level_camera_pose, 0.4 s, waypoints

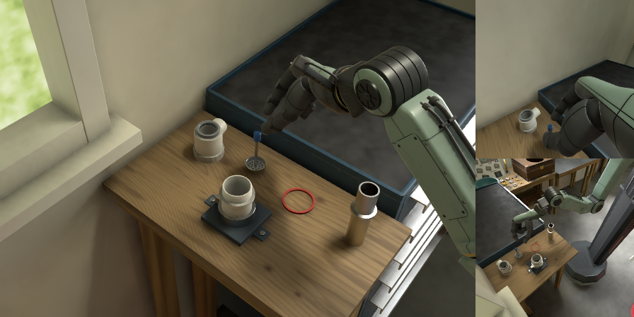R 63 561 658, -55 83 7, 10 -2 99, 13, tips 20 33 148, 21 77 149, 8 52 90, -13 48 79. Camera 723, 1 71 71, 100 -2 0
R516640415445583507510498599013t500500500i500500500m500500500r500500500

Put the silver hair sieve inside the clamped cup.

R521645420441580510517500599010t499501501i499501501m500500499r500501501
